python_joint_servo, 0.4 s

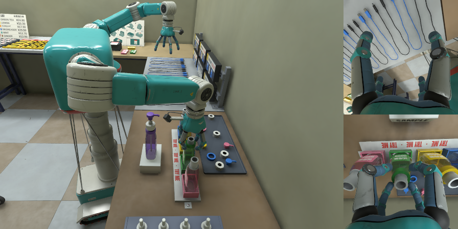R joints 57 107 -65 110 103 -75 -9, 353 -524 145, 0 0 -100, 89 45 0, 49, tips 0 -31 123, 31 0 123, 0 31 123, -31 0 123. L joints 105 49 -74 91 -70 97 -25, 463 139 293, 0 0 -100, 0 -100 0, 126, tips 0 73 123, 73 0 123, 0 -73 123, -73 0 123. Torso joints 414. Base. Camera 118 -954 602, 28 77 -57, 95 -31 5
right.servo_j([0.990, 1.870, -1.129, 1.917, 1.800, -1.312, -0.165])
right.gripper.move(0.049)
right.move_thumb(0.000, -0.031, 0.123)
right.move_index(0.031, 0.000, 0.123)
right.move_middle(0.000, 0.031, 0.123)
right.move_ring(-0.031, 0.000, 0.123)
left.servo_j([1.834, 0.857, -1.297, 1.584, -1.219, 1.689, -0.429])
left.gripper.move(0.126)
left.move_thumb(0.000, 0.073, 0.123)
left.move_index(0.073, 0.000, 0.123)
left.move_middle(0.000, -0.073, 0.123)
left.move_ring(-0.073, 0.000, 0.123)
torso.move(0.414)
base.move(0.000, 0.000, 0.000)

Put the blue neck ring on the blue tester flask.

right.servo_j([1.035, 1.879, -1.082, 1.894, 1.837, -1.404, -0.112])
right.move_index(0.032, 0.000, 0.124)
right.move_middle(0.000, 0.032, 0.123)
right.move_ring(-0.032, 0.000, 0.123)
